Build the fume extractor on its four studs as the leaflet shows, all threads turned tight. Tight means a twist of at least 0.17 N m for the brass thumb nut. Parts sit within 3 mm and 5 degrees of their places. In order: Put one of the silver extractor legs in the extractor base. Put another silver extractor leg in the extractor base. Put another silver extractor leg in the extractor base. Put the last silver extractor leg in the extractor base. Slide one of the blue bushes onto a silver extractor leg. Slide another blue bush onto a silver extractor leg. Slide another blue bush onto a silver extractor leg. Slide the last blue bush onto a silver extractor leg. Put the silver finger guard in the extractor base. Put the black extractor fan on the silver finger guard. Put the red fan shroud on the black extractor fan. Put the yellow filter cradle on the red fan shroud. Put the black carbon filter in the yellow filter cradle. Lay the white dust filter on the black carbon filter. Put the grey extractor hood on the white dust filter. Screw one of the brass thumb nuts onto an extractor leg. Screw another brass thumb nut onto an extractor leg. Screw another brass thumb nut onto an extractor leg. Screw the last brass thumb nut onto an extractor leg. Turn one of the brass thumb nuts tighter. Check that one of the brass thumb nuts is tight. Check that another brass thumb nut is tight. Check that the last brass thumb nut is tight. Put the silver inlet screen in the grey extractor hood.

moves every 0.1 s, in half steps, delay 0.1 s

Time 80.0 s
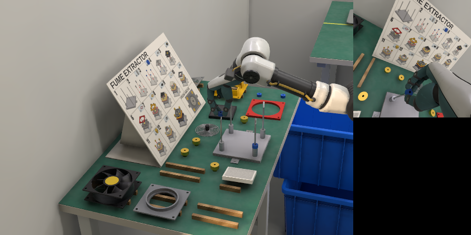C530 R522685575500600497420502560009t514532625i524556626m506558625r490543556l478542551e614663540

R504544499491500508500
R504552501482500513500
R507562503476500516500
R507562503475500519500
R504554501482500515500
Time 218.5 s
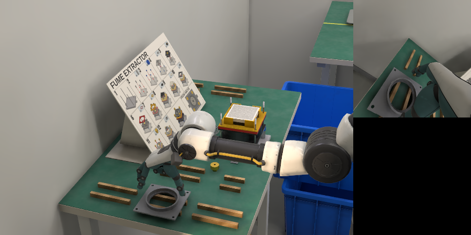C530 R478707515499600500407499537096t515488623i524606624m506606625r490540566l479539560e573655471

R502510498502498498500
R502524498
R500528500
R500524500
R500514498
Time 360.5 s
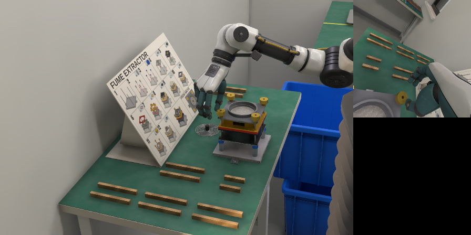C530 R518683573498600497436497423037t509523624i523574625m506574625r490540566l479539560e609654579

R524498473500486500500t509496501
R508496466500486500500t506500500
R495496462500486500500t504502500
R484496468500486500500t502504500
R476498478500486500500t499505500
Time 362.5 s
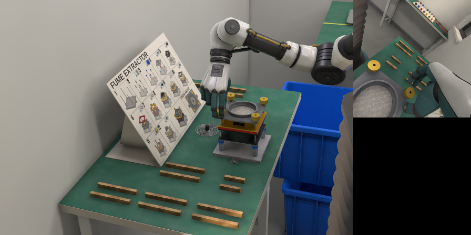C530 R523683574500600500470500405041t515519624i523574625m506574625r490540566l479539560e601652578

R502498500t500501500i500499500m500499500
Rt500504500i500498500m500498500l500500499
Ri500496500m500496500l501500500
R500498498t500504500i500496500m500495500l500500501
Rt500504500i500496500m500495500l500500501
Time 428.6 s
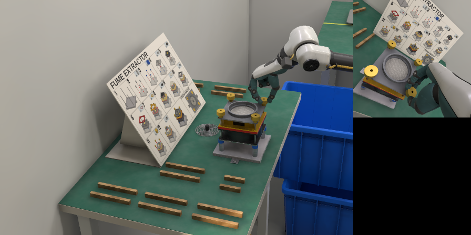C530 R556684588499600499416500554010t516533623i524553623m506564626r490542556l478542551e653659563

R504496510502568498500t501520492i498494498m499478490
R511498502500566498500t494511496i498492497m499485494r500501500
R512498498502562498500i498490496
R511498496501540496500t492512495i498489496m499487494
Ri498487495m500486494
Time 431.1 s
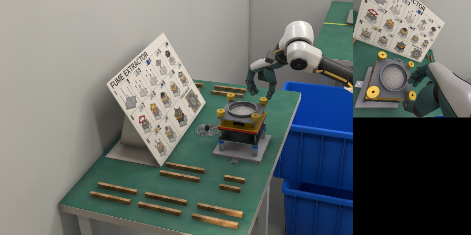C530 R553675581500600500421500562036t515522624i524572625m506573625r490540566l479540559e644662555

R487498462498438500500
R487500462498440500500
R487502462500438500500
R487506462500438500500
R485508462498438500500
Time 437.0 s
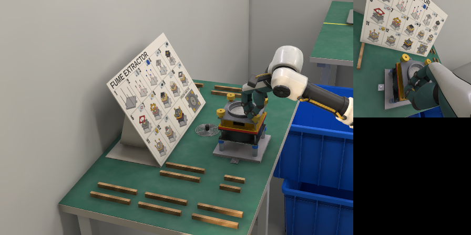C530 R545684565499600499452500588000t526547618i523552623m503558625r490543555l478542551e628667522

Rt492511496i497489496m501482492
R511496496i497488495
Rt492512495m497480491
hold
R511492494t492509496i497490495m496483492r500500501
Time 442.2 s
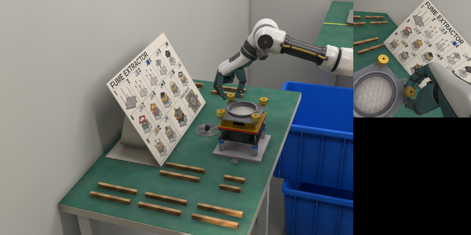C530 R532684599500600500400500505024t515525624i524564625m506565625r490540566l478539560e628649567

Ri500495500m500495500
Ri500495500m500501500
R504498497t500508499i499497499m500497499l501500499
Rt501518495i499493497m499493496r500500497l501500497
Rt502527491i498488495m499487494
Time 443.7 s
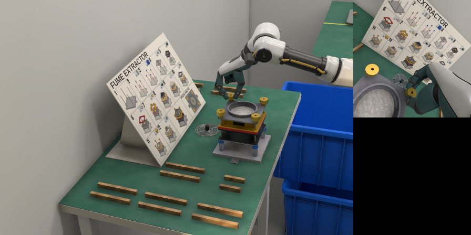C530 R532684598500600500409500541014t512531623i523557624m508563625r491541557l479540552e627654560

hold
Rt507524490r499501499l500501499
R505494503502512500500
R505494503500536500500
R503494504500558500500t507524491r500502499l500501500
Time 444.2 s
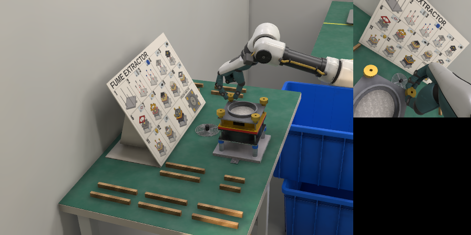C530 R532684598500600499414500550014t513531623i524557624m508563625r490542556l478541551e626655558

R503494504502566498500
R505494503502568498500t509524491i497492497m497482492
R505494503502566500500
R505494503502568500500t513524491i498494498m498480491
R507494505502568498500
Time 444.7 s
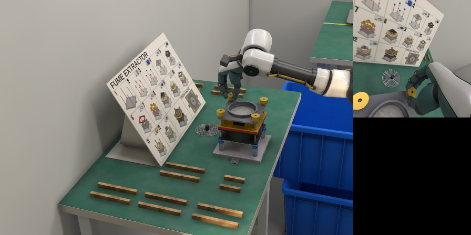C530 R531684598499600499455500589011t514533623i523554623m505564625r490543556l478542551e616655547

R509496505502568498500t508524490i498492497m500478490
R511494504502568498500t503523491i498494498m498477489
R514494502502556498500t497516494m497476489
Rt496518493i499493497m496482493
R515496493500510498500t495511495
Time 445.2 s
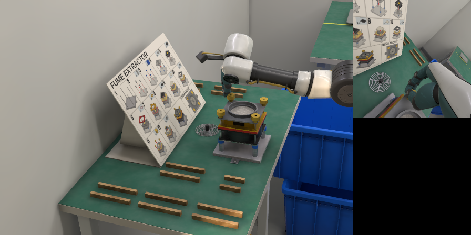C530 R530684600499600500500500600000t524547619i522552624m507559625r490543556l478542551e605650543

R515496491t495512495i498489496m498484493
hold
R511496492t493511495
R511488492t492504498i499493497m500489495r500499502l501499501
R511480492t491489503i501506499m501501498r500498506l501498505
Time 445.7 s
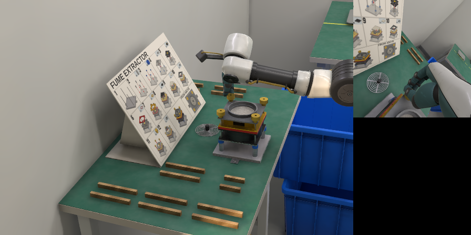C530 R531683600499600500501500600000t527547619i523555625m505560626r490543556l478542551e605650542

R511474492t490477505i501516500m501510499r500498505
R509472492500502498500t489474505i501514500m501512499r500498507
R505480495t488478504i500512501r500499505
Rt496492501r500499504l500500502
Ri500502500m500501500r500500502
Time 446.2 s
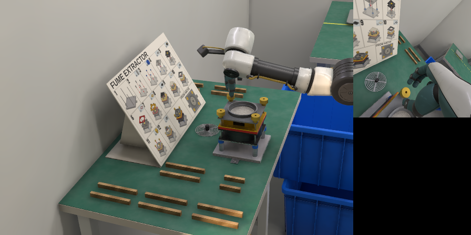C530 R532679599500600500502500600036t514520625i524571625m506572625r490540565l479540556e604648543

hold
Rt500501500l500500502
hold
hold
R506496497l501499501
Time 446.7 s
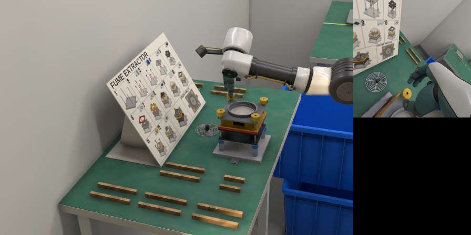C530 R532679599500600500502500600035t515522624i524572625m506572625r490540566l478540559e604648543

hold
hold
hold
R498480488500484500500t500499500i500501500
R494468479500466500500
R493470471500452500500
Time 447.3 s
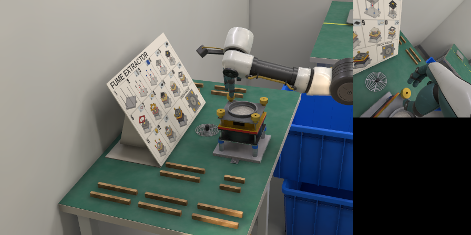C530 R532678598500600500494500600035t515522624i524572625m506572625r490540566l479539560e606650543

R491480469500446500500
R490488467500442502500
R490492467500442502500
R490494467500442500500
R488496466500442500500
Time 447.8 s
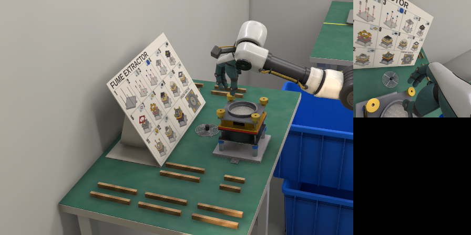C530 R529674591500600500448500585036t515521624i524572625m506572625r490540566l479539560e613655543

R490500465500442500500
R490500467500442500500
R492502467498442500500
R490504467498442502500
R490508467500442502500
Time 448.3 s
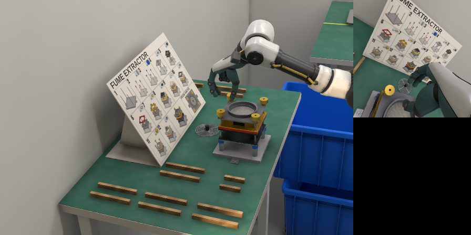C530 R525675582500600500412500548036t515521624i524572625m506572625r490540566l479539560e617656547

R490508465500442500500
R492510465500444500500
R491510469500448500500
R495506481498466500500
hold
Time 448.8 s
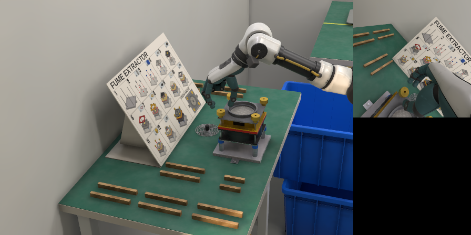C530 R523679575500600500400500501036t515521624i524572625m506572625r490540566l479539560e617655550

hold
R504496497
hold
R502504498
R502514498
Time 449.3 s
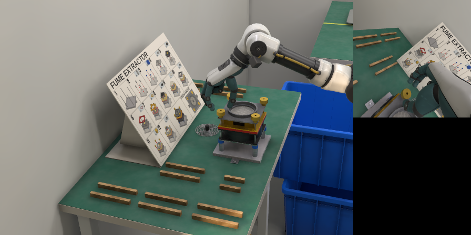C530 R523679574500600499400500498036t515521624i524572625m506572625r490540566l479539560e618655551

R502520498
R502518498
R502512498
hold
hold
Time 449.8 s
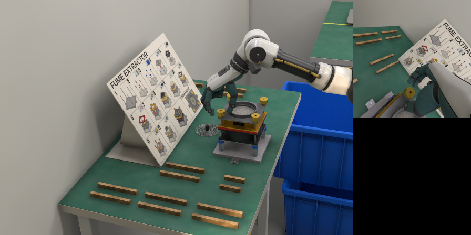C530 R522684574500600499400500498036t515521624i524572625m506572625r490540566l479539560e619656550

hold
hold
hold
R500496500
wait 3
Rt501504499i500499500m500499500
Rt501513497i499495499m500495499r500500498l500500498
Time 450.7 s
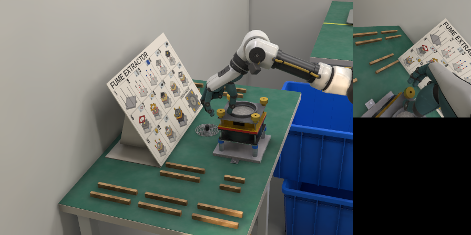C530 R522684575500600499400500498036t515522624i524572625m506572625r490540566l479539560e618655550

Rt501506499i500498500m500498500r500501500l500500499
Rt501514497i499493499m500494498r500501498l500501498
Rt501516496i499493499m500493498r500500497l501500497
Rt502523492i499489497m499490496r500500497
Rt502522492r500500497l501500498
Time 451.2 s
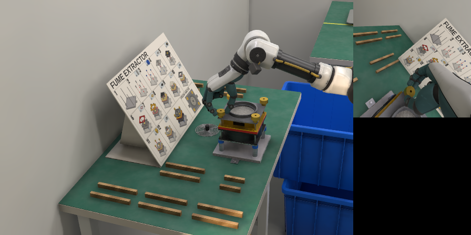C530 R523684575500600499400500498018t515531623i523564624m506564623r490540563l479539556e619656550

Rt503524491i499490497m499491497r500500497l500500498
Rl500500498
Rt503524491i499489497m500491498r500500497l500500498
R497496496500522500500r500501497l500501498
R495496497500562500500t503525490l500501498
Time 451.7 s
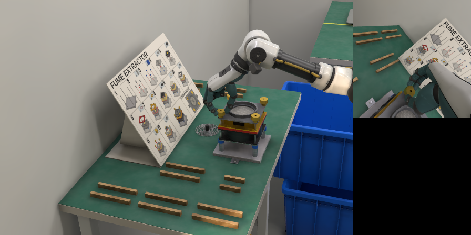C530 R523684575501600499400501503016t515532623i524563624m506562623r490540559l479540553e619656549

R495496497502572502500
R495496497502544502500t506526490r499501498l500501499
R496496499
Rt509526490i498493498m500489495l500501499
hold
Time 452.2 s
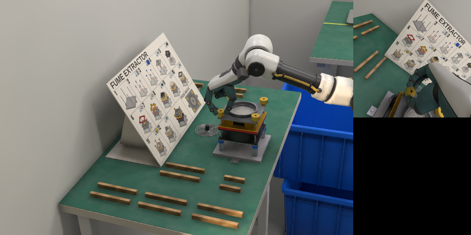C530 R523684574500600500406500535015t513532623i524561624m506564624r490542556l478541551e617658542

R498496500500506500500i498494498r500501499
R498496500500526500500
R498496500500550500500
R498496500502562500500
R498496502502566500500
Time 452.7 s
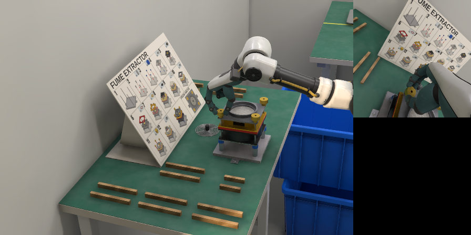C530 R522684574500600499423501564015t511532623i523560623m507565624r490543556l478541551e614659536

R499496504502568500500
R499496504502568500500t512525490m499487495r500501500
R501496504502568500500
R501496506502568500500t517526490
R500494502500568502500
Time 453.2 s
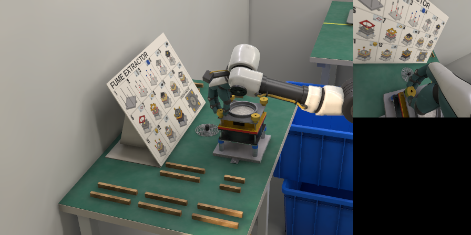C530 R523684575500600499465501594015t508532622i523561624m506563624r490543556l478541551e606654528

R498494500502564500500
R496494499502542500500t518526490i498491497m499491496
Rt518525489i498489496m500496498
hold
R490494500
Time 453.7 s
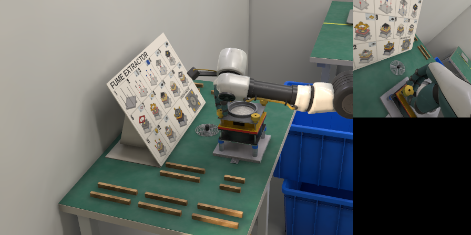C530 R524684575501600500494500600012t509535622i523563624m506559622r490543556l478541551e600650526

R490494500
R490494500500512502500t519524489i498488496m499495498
R490494500500532502500
R488494500500548502500
R490494502500554502500
R492494503500554502500
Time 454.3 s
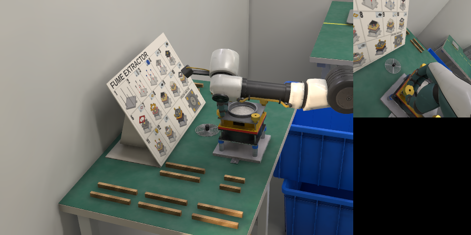C530 R523684574501600499526500597014t513533623i523564624m505560623r490543556l478541551e594643526

R492494503500554502500
R494494503502544500500
hold
R496494503500508502500
hold
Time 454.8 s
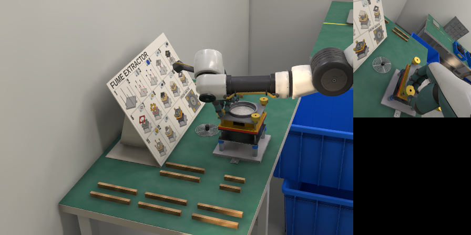C530 R523684574501600500547500588014t509534622i523563624m505561623r490543556l478541551e587633527

hold
Rt513520493i498490497m500494498
Rt506507498i499497499m500498499
R497494505500500502500t500499500i500501500m500501500
R497494505500492502500t501497500i500504500m500503500
R498494502500468502500t502495500i500506500m500505500
R500494500502440500500t506492501i500506501m501508501r500498504l500499504
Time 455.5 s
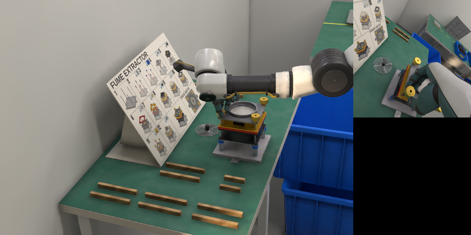C530 R522684575500600499542501591020t506530622i523566624m505564623r490543556l478541551e589637527

R502496498502420500500t509493502i500503501m501508502r500499503l500499503
R503496495500410500500t509494502m501504502r500498507l501498506
R503496495500404502500t504498501r500499504l500500503
R503496495500402502500t500501500r500500504l500500503
R502496498500402500500r500500502l500500502
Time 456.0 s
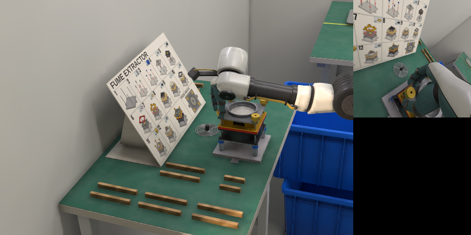C530 R522684575500600500469500595034t516522624i523570625m506571625r490541562l478540556e606655528

R502496498500402500500r500500502
R502496498500402500500r500500502
R504496497500402502500r500500502l501500501
R504496497500402502500r500499501
R504496497500404500500r500499501
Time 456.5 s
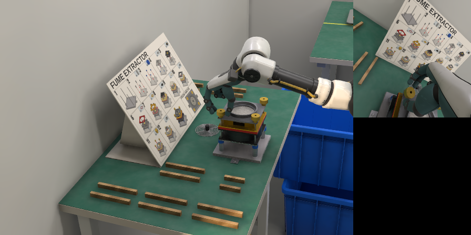C530 R522684575500600500407500537032t515523624i523570625m506571625r490541565l479540559e618658543

R502494498498432500500l500499501
R502494498498468500500
R501498496498492500500
Rt500502500i500498500m500498500
Rt500504500i500495500m500495500
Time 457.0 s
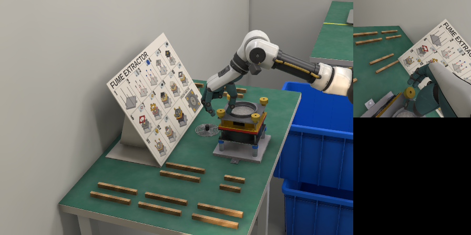C530 R522684574500600500400500498032t515523624i523570625m506570625r490540566l478539560e618656550

R502496500
Rt500504500i500495500m500495500
Rt500504500i500495500m500495500
Rt500499500i500495500m500495500
Ri500495500m500495500
